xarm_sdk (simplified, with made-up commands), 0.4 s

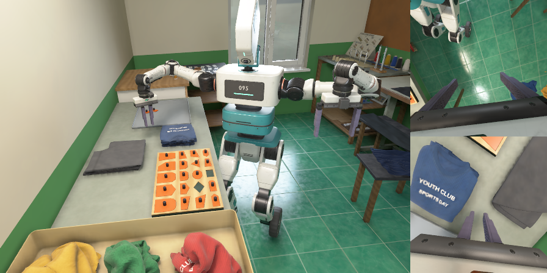R 239 -539 883, 0 1 -100, 80 -61 0, 27. L 320 430 1015, 0 0 -100, -35 94 0, 128. Base. Camera 1416 368 1529, -80 -38 -46, -40 91 -4
right.set_servo_cartesian([238.9, -538.6, 883.1, -179.8, -0.3, 52.7])
right.set_gripper_position(177)
left.set_servo_cartesian([320.1, 429.7, 1015.1, 180.0, 0.0, -159.3])
left.set_gripper_position(850)
base.move(0.0, 0.0, 0.0)

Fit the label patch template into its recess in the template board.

right.set_servo_cartesian([153.5, -621.8, 884.1, -180.1, 0.2, 51.8])
left.set_servo_cartesian([319.9, 429.6, 1015.4, 179.9, 0.0, -159.3])
